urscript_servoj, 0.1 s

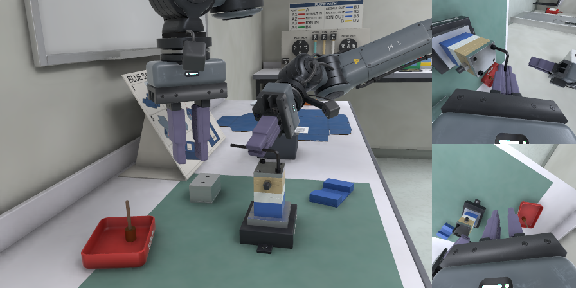R joints 48 -10 -3 37 48 -84 100, 643 -186 192, 0 0 -100, 66 -75 0, 21. L joints 28 2 -90 72 46 -45 -52, 485 -131 159, 83 -23 -50, 48 -13 87, 4. Torso joints 621. Camera 1101 21 340, -90 -33 -27, -34 94 -4
servoj([0.8301, -0.1736, -0.0507, 0.6539, 0.8451, -1.4609, 1.7427]) # right
rq_move(199) # right
servoj([0.4819, 0.0283, -1.5777, 1.2623, 0.8079, -0.7892, -0.8995]) # left
rq_move(243) # left
set_torso([0.621])

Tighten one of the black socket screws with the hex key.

servoj([0.8306, -0.1733, -0.0502, 0.6524, 0.8440, -1.4600, 1.7433]) # right
servoj([0.4992, 0.1325, -1.5633, 1.3678, 0.6400, -0.7159, -0.8781]) # left
rq_move(255) # left
